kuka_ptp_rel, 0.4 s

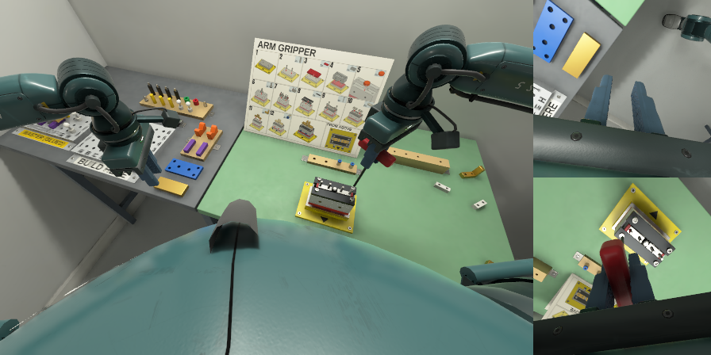R joints 89 67 -88 125 -89 91 -150, 366 -261 212, -1 0 -100, -46 89 0, 17. L joints 91 54 -97 118 -92 85 -26, 399 211 181, 0 0 -100, -100 -1 0, 24. Torso joints 492. Base. Head -6 55. Camera 101 -8 559, 57 -6 -82, -11 -99 0

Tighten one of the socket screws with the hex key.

R: PTP_REL {A1 -0.62, A2 0.02, A3 -0.17, A4 0.11, A5 -0.58, A6 -0.46, A7 -1.55}
R: GRIP(0.0)
